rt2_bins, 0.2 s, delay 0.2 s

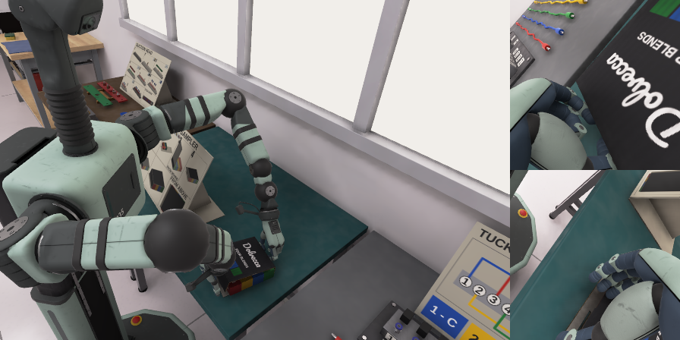R 335 -5 901, 17 -9 -98, -58 79 -17, 57, tips 13 4 105, 18 74 105, 3 74 105, -10 75 103. L 471 138 880, -14 -11 -98, -61 79 0, 10, tips 15 -24 90, 15 -55 91, 5 -37 62, -8 -34 56. Base. Camera 486 -536 1689, -8 81 -59, 99 14 6

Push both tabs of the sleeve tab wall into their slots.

0 129 129 123 128 128 128 72 128 128 128 128 128 128 128 128 128 128 128 127 128 128 128 128 128 128 226 128 128 128 128 128 128 128 128 128 128 128 128 128 128 128
